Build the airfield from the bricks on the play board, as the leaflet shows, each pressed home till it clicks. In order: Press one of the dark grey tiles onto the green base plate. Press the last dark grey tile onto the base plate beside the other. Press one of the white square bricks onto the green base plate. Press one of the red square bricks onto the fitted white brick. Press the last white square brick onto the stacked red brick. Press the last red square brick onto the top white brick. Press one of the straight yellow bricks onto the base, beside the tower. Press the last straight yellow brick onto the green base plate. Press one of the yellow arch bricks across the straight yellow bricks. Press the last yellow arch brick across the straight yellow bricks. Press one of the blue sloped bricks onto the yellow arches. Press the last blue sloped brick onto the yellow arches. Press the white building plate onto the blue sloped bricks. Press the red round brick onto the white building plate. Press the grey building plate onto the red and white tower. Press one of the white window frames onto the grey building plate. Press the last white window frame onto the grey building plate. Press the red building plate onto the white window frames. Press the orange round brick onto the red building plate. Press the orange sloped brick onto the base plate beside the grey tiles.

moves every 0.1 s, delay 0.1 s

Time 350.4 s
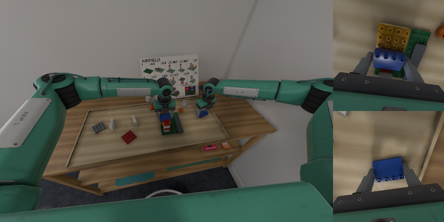C547 R560643372500600500590500544063e627558312 L499632356501600501599499516071e412559323

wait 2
L499487499
R498497499500501500500 L499475499
R490486498 L497474499e498486499
R479473498500502500500 L492480498499499500500e495487498
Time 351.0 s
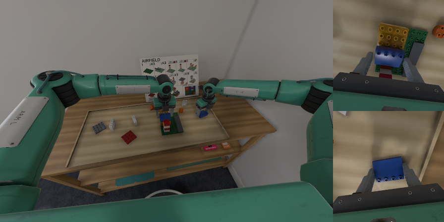C547 R560643372500600500590500543063e627558312 L499626356501600501599499516071e412556323

R462461497500505500500 L476489496499496500500
R447455496500507500500 L460497495500493500500
R438463496500508499500e460483525 L445499494500491500500
R435477496499508500500e452486527 L437499493500490500504
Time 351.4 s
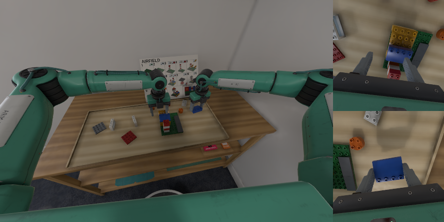C547 R544628372500600500593500537063e619552318 L489622355500600501598499521071e402553320

R435489496500508500500 L434499492500489500500
R437497496500508500500 L434499492499489500506
R439501496500508500500 L434500492499490501500e452500465
R443504496501508501500 L434500492500489501500e458497464
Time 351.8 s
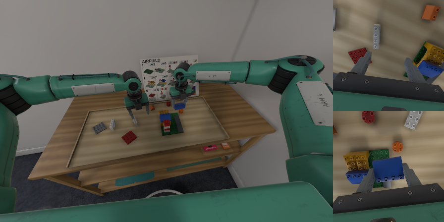C547 R516622370501600499597499525063e598548329 L461622352501600500593499537077e379553308

R457512497501506501500 L435499492500489500500
R474519498 L435498492499489500500
R489514499500501501500 L435500493499489501500
R498504499500501500500 L437503493500489501500e472502461
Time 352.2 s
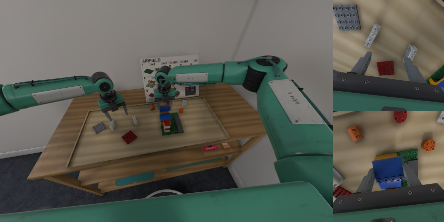C547 R498626369500600500599500517063e582551334 L435621350501600500586499550077e360553290

L441517493500490501500
L448531493500492501500
L465535495499494501500
L482528498
